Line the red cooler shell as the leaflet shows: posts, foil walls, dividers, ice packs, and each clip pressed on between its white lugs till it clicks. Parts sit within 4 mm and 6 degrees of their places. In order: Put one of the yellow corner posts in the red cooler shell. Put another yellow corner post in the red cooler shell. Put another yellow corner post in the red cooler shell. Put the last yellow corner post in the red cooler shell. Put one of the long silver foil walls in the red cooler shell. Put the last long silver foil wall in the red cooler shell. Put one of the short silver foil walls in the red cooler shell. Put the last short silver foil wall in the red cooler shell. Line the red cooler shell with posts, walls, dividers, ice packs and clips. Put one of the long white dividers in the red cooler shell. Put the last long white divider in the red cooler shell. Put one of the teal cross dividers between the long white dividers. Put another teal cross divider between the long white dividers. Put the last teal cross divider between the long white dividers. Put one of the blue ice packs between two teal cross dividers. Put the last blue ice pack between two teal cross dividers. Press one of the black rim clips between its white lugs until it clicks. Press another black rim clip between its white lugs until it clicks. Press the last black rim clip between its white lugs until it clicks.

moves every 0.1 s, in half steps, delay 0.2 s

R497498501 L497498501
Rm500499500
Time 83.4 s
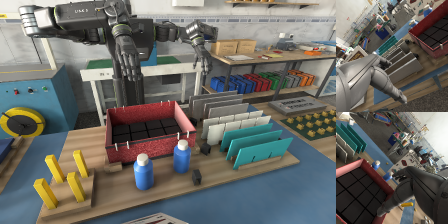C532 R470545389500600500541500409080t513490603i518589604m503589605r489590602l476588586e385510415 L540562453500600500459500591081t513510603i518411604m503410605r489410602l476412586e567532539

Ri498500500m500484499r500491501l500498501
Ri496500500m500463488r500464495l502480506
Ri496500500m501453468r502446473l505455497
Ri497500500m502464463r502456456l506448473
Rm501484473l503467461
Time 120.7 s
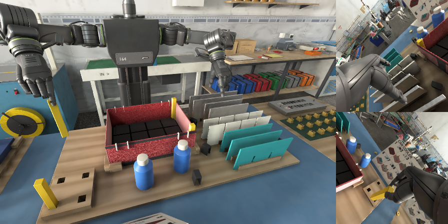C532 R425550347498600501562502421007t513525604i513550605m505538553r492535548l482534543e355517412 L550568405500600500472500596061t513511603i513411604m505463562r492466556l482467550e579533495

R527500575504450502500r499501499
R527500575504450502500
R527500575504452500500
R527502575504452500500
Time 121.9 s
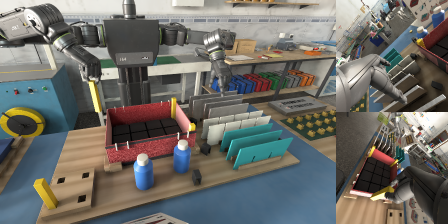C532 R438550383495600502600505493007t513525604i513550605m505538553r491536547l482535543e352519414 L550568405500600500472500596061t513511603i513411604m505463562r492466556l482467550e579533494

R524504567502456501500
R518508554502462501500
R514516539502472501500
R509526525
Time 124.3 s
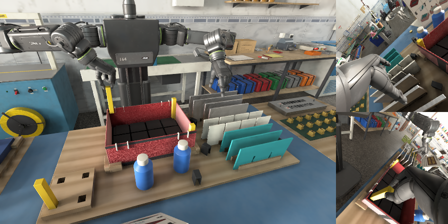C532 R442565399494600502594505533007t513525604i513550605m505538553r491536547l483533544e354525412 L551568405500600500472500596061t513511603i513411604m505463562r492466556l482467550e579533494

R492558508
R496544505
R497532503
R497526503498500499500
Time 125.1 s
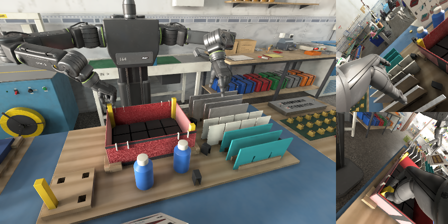C532 R440584400494600502594505534007t513525604i513550605m505538553r491536547l483533544e352531413 L551568405500600500472500596061t513511603i513411604m505463562r492466556l482467550e579533494

hold
hold
hold
Rt501510498i502490497l500499501 L503502514t500497501i500503501
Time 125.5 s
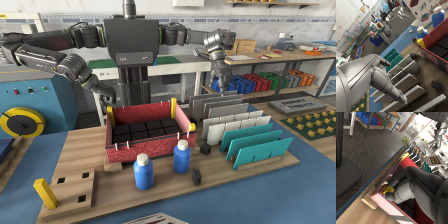C532 R439586400498600500594502534006t513525604i513550605m505538553r491536547l483533544e350532415 L551568405500600500472500596061t513511603i513411604m505463562r492466556l482467550e579533494

Rt500503499i500497499l500500501 L506506531498500499500t500492501i500508501
Rt500499500i500501500l500501500 L513510556t500489501i500511501
R497500503t500498500i500501500l500501500 L519514578496498498500t500488500i500512500
Rt500498500i500501500 L526518596t500489500i500513500
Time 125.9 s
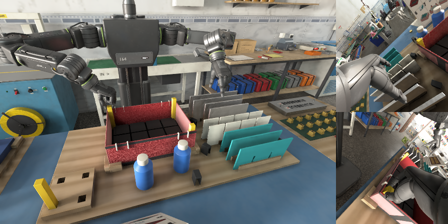C532 R439586400498600500594502534007t513525604i513551605m505538553r491536547l482532545e350532415 L551568407500600500472500596056t513508604i513415605m505463562r492466556l482467550e580533496

R499494502t500498500i500502500 L530520608496496498500t500488500i500513500
R499480502t500495500i500507500m500500501r500499501 L527520609496496500500t500486500i500513500
R498464499t500493500i500510499m500501503l501500501 L525522604t500488500i500511500
R497450492500502500500i500508500m500499505r500499505 L520530585498498499500t500490500i500505500
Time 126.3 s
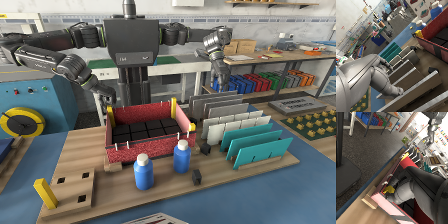C532 R439586400498600500594502534010t513523604i513554606m505538553r491536547l482533544e350532415 L555571421501600498471503596033t513493605i513431605m505463562r492466556l482467550e579529513

R495442481500506500500t500497500i500504500m500500505r500499504l501500504 L514540563t500499500i500504500e477480564
R492450464500516500500m500500505 L508554536t500497500
R490466448500530500500m500499504r500498503l500500503 L506562518t500498499i500504499r500500499
R486480431500540500500m500499503r500499503 L501558507t500492498i500508498m500500498r500500498l500500499
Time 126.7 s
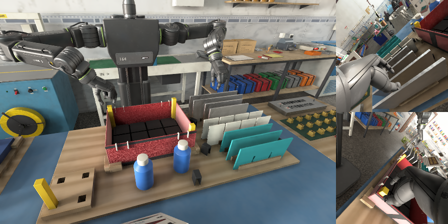C532 R439579399498600499594502533021t513516604i513563605m505538557r491534551l482533546e350530415 L558576435502600496469505595016t513481605i513440605m505463562r492466556l482467550e574522531

R484490419498546499500m500499502r500500502l500500502 L498546504500500500500t500499500i499500500m500500501r500500499l500501500
R481496412498548499500r500500501 L497528503t500496500i500503500m500500499
R481498407498550499500m500500501r500501501e502494494 Lt500503501i500496501m500500501r500500501
R482500405498550499500e508492492
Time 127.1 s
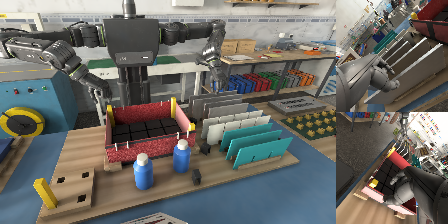C532 R437575389498600500599502514021t513516604i513563605m505537561r491533554l482533549e349528416 L559585437502600496469504595009t513477603i513446604m505463561r492466555l482467549e574522531

R482500405498550499500e511492489
R482500405498550499500e514494487 Lt500501500
R482500405498552499500
R482498405498552499500
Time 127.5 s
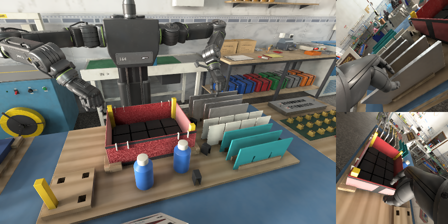C532 R435574375498600501599502490021t513516604i513563605m505537562r491534555l482533550e350527415 L559587437502600496469504595013t513479604i513443605m505463562r492466555l482468550e574523530

R482498405498550499500
R482498405496550498500
R482498405496550500500
R481500407497550501500
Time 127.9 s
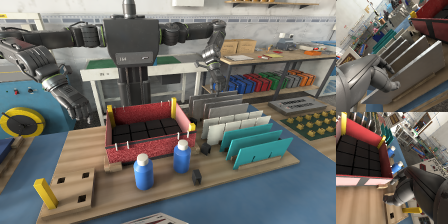C532 R432575358499600502591501459021t513516604i513563605m505537562r491534555l482533550e353527412 L559587437502600496469504595013t513479604i513442605m505463562r492466555l482468550e574523530

R481498407497550501500e540490472
R482498405498552499500e542490472
R482498405496552498500e548488470
R482498405497552501500e555492469
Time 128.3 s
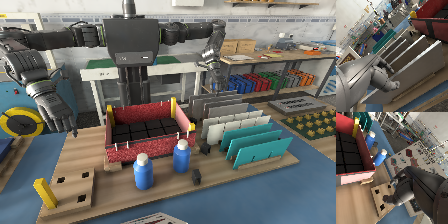C532 R429575342499600501576501435021t513516604i513563605m505537562r491534555l482533550e359526408 L559587437502600496469504595013t513479604i513442605m505463562r492466555l482468550e574523531

R482498405497550501500
R483500408497550501500
R483502412497548501500
R487510429497542501500
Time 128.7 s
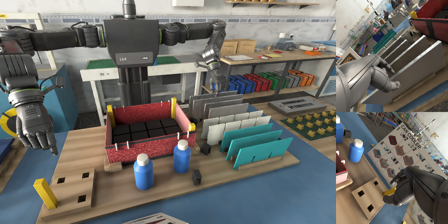C532 R427574326500600501554501416021t513516604i513563605m505537562r491534555l482533550e367525403 L559587437502600496469504595013t513479604i513442605m505463562r492466555l482468550e574523531

R489518445497532501500
R493540466497520501500
R495558481
R497564492497504501500
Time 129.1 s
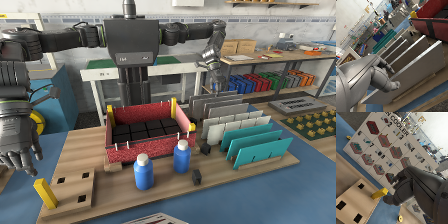C532 R425575314501600502535501406021t513516604i513563605m505537562r491534555l482533550e378526399 L559587437502600496469504595013t513479604i513442605m505463562r492466555l482468550e574523531

R497554497
R500534500
R499518502
hold
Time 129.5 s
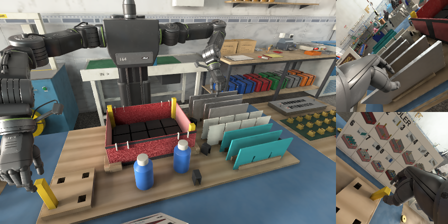C532 R424585310500600501529501404021t513516604i513563605m505537562r491534555l482533550e381531398 L559587437502600496469504595013t513479604i513442605m505463562r492466555l482468550e574523531

hold
hold
hold
hold
L499500502
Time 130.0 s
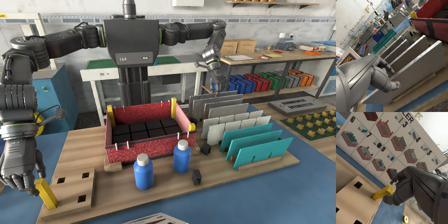C532 R424587310500600500529500404021t513516604i513563605m505537562r491534555l482533550e382532398 L559587437502600496469504595013t513479604i513442605m505463562r492466555l482468550e574523531

L501500503
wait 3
Rt500503500i500497500
Rt500505500i500495500
Ri500495500
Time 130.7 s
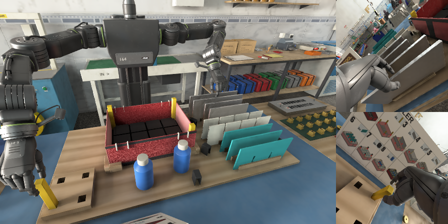C532 R424587310500600500529500404021t513516604i513563605m505537562r491534555l482533550e382532398 L559587437502600496469504595013t513479604i513442605m505463562r492466555l482468550e574523531

Rt500504500i500495500
Rt500504500i500495500
Rt500504500i500495500
Rt500504500i500495500
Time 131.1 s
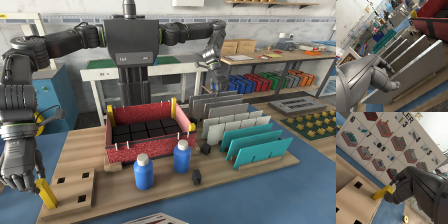C532 R424587310500600500529500404013t513521604i513557605m505537562r491534555l482533550e382532398 L559587437502600496469504595013t513479604i513442605m505463562r492466555l482468550e574523531

Rt500504500i500495500
Rt500502500
Rt500504499i501495498l500500499
Rt501510497i502490496m500500497r500500498l500500498
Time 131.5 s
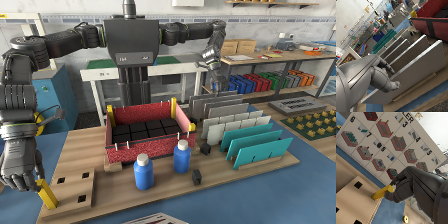C532 R424587310500600500529500404007t513525605i513553606m505537562r491534555l482533550e382532398 L559587437502600496469504595013t513479604i513442605m505463562r492466555l482468550e574523531

Rt501514495i502487495l501500498
R498494504r500500498l501500498
R498480504m500500497r500500498l501501498
R498460504t501513496r500500498
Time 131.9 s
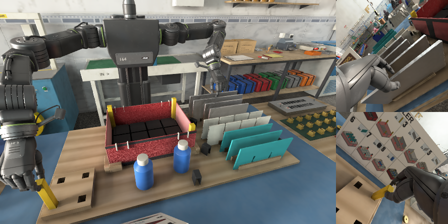C532 R424587310500600500529500404006t513526604i513551605m505537560r491534553l482533548e382532398 L559587437502600496469504595013t513479604i513442605m505463562r492466555l482468550e574523531

R499430502i502487496m500500497r500500498l500500498e496466498
R499402502e497454503
R499380502m500500498r500500498l500500498e502444501
R500368504e503444503
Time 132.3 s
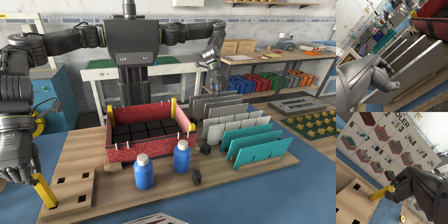C532 R424580310500600500529500404006t513526604i513551605m506537557r492534551l482534546e381529398 L559587437502600496469504595013t513479604i513442605m505463562r492466555l482468550e574523531

R505374513m500500498r500501498l500501498e503442503
R515390526
R530418546m500500498r500501498
R546444565497500501500
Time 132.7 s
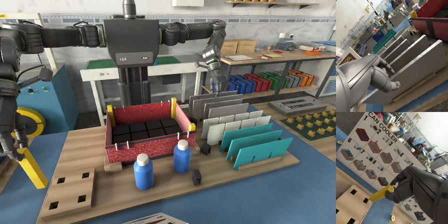C532 R425562311500600500529500404006t513526604i513551605m506537555r492534549l482534545e380520398 L559587437502600496469504595013t513479604i513442605m505463562r492466555l482468550e574523531

R563470586497500503500
R576486602497500503500
R583496612497500503500
R587500618e495478507
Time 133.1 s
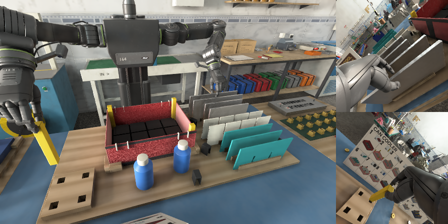C532 R433551322499600498528499404006t513526604i513551605m506537553r492535548l482534544e376514401 L559587437502600496469504595013t513479604i513442605m505463562r492466555l482468550e574523531

R586502615497500501500e506480502
R583504612497500501500e518476499
R569508597
R556514578499498502500e526480496
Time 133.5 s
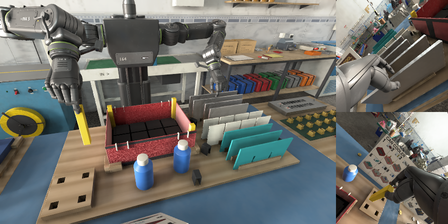C532 R447551340498600496528496404006t513526604i513551605m506537553r492535548l482534544e374511402 L559587438501600496469504595013t513479604i513442605m505463562r492466555l482468550e574523531

R538522553e520480498
R522528531
R508524517 L497498501
R501514507
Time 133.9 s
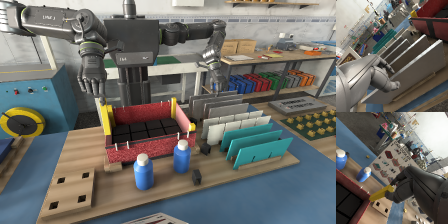C532 R455553352497600494529496404006t513526604i513551605m506537553r492535548l482534544e377507402 L559587438501600496469504595013t513479604i513442605m505463562r492466555l482468550e574523531

hold
hold
hold
hold
hold
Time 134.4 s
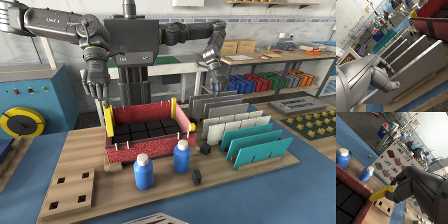C532 R456556353497600495529496404006t513526604i513551605m506537553r492535548l482534544e378507401 L559587437501600496469504595013t513479604i513442605m505463562r492466555l482468550e574523531

hold
R496500500
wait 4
Rm500501499r500501499l501499501
hold
hold
Rl501499501
hold
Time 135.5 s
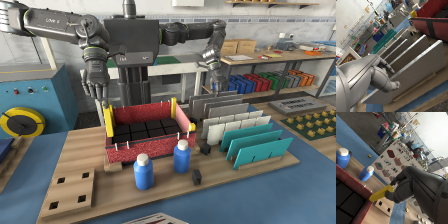C532 R456556353497600495529496404006t513526604i513551605m506538552r492536547l483533545e378507402 L559587437501600496469504595013t513479604i513442605m505463562r492466555l482468550e574523531

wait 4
R497518501496504500500
R497536501492508499500
R496552500490510498500
R494558498490508498500
R492572494492506499500e506530492
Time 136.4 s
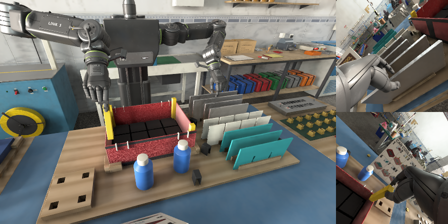C532 R456560353497600493527494404006t513526604i513551605m506538552r492536547l483533545e378508401 L559587438501600496469504595013t513479604i513442605m505463562r492466555l482468550e574523531

R491582492
R491584492
R492572492
R493556495
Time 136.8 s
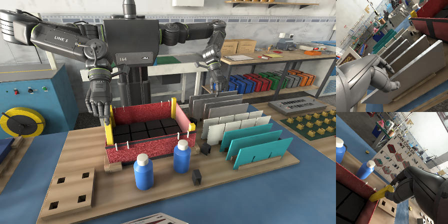C532 R455571351497599489523490403006t513526604i513551605m506538552r492536547l483533545e379513400 L559587437502600496469504595013t513479604i513442605m505463562r492466555l482468550e574523531

R496542498
R496532500
R498528499501500498500
R496522498503500497500
